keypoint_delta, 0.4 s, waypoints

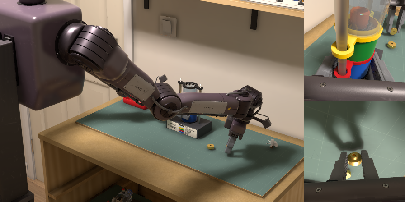R 274 873 1572, -27 96 6, -23 0 -97, 23. L 144 831 1768, 89 31 -34, -36 0 -93, 54. Base. Camera 910, 0 40 92, 100 0 0

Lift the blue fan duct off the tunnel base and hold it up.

R501510501502499510497499488 L500500500504500509497500490 B500500500
